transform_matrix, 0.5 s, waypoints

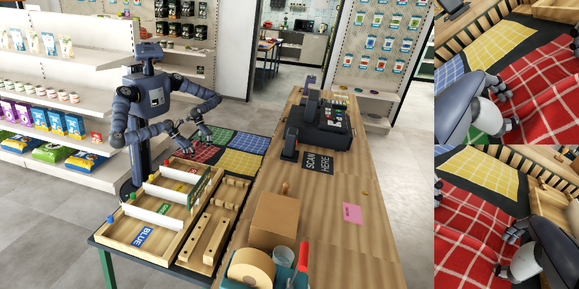R 469 -83 23, 4 19 -98, 100 6 6, 45, tips 15 17 125, 23 76 126, 6 76 125, -10 40 66, -22 39 59. L 460 86 16, 6 -18 -98, -100 -5 -5, 34, tips 15 -22 124, 24 -71 125, 6 -71 125, -10 -40 66, -22 -39 59. Base. Camera 1464 -1208 929, -50 72 -49, 80 59 5
right matrix: -0.068 0.997 0.044 0.469 0.980 0.059 0.188 -0.083 0.185 0.056 -0.981 0.023; gripper: 0.045; thumb: 0.015 0.017 0.125; index: 0.023 0.076 0.126; middle: 0.006 0.076 0.125; ring: -0.010 0.040 0.066; little: -0.022 0.039 0.059
left matrix: 0.041 -0.997 0.059 0.460 -0.982 -0.051 -0.183 0.086 0.185 -0.050 -0.981 0.016; gripper: 0.034; thumb: 0.015 -0.022 0.124; index: 0.024 -0.071 0.125; middle: 0.006 -0.071 0.125; ring: -0.010 -0.040 0.066; little: -0.022 -0.039 0.059
base: 0.000 0.000 0.000

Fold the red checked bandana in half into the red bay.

right matrix: -0.074 0.996 0.045 0.469 0.980 0.065 0.186 -0.083 0.182 0.058 -0.982 0.011; thumb: 0.015 0.016 0.125; middle: 0.006 0.077 0.125; little: -0.021 0.039 0.059
left matrix: 0.042 -0.997 0.061 0.459 -0.982 -0.053 -0.180 0.086 0.183 -0.053 -0.982 0.010; gripper: 0.035; thumb: 0.015 -0.021 0.125; index: 0.023 -0.071 0.126; ring: -0.010 -0.040 0.065; little: -0.021 -0.038 0.059
base: 0.000 0.000 0.001
